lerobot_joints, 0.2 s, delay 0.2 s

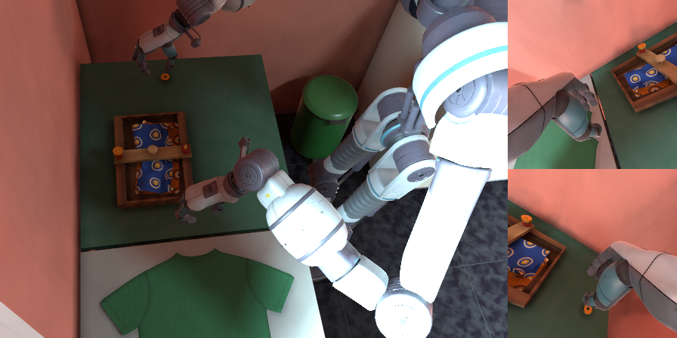R joints 25 55 -34 110 29 -61 45, 617 -344 119, 1 1 -100, 100 -6 0, 44, tips 21 26 154, 34 90 155, 9 90 155. L joints 25 43 -42 125 13 -83 58, 533 169 135, -1 0 -100, -100 -9 1, 43, tips 21 -27 153, 34 -90 154, 9 -90 154. Torso joints 561. Base. Camera 619 727 1349, -17 -48 -86, -98 16 11
{"right_j1.pos": 25.1, "right_j2.pos": 54.7, "right_j3.pos": -33.6, "right_j4.pos": 109.7, "right_j5.pos": 28.9, "right_j6.pos": -61.5, "right_j7.pos": 45.0, "right_grip.pos": 37, "right_thumb_x.pos": 21.0, "right_thumb_y.pos": 25.9, "right_thumb_z.pos": 153.5, "right_index_x.pos": 33.9, "right_index_y.pos": 89.9, "right_index_z.pos": 154.9, "right_middle_x.pos": 8.6, "right_middle_y.pos": 90.1, "right_middle_z.pos": 154.9, "left_j1.pos": 25.2, "left_j2.pos": 42.9, "left_j3.pos": -42.1, "left_j4.pos": 124.6, "left_j5.pos": 12.7, "left_j6.pos": -82.7, "left_j7.pos": 57.8, "left_grip.pos": 36, "left_thumb_x.pos": 21.1, "left_thumb_y.pos": -26.5, "left_thumb_z.pos": 153.3, "left_index_x.pos": 33.8, "left_index_y.pos": -89.6, "left_index_z.pos": 154.3, "left_middle_x.pos": 8.7, "left_middle_y.pos": -89.9, "left_middle_z.pos": 154.1, "t1.pos": 560.8, "forward.pos": 0.0, "left.pos": 0.0, "turn_left.pos": 0.0}

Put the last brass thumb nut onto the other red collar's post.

{"right_j1.pos": 19.1, "right_j2.pos": 57.9, "right_j3.pos": -31.8, "right_j4.pos": 107.0, "right_j5.pos": 28.8, "right_j6.pos": -54.5, "right_j7.pos": 45.9, "right_grip.pos": 37, "right_thumb_x.pos": 20.9, "right_thumb_y.pos": 25.5, "right_thumb_z.pos": 153.5, "right_index_x.pos": 34.0, "right_index_y.pos": 90.3, "right_index_z.pos": 154.9, "right_middle_x.pos": 8.6, "right_middle_y.pos": 90.3, "right_middle_z.pos": 154.9, "left_j1.pos": 25.3, "left_j2.pos": 42.9, "left_j3.pos": -42.1, "left_j4.pos": 124.6, "left_j5.pos": 12.7, "left_j6.pos": -82.7, "left_j7.pos": 57.7, "left_grip.pos": 36, "left_thumb_x.pos": 21.1, "left_thumb_y.pos": -26.3, "left_thumb_z.pos": 153.3, "left_index_x.pos": 33.8, "left_index_y.pos": -89.6, "left_index_z.pos": 154.3, "left_middle_x.pos": 8.6, "left_middle_y.pos": -89.9, "left_middle_z.pos": 154.0, "t1.pos": 560.7, "forward.pos": -0.2, "left.pos": -0.1, "turn_left.pos": 0.0}
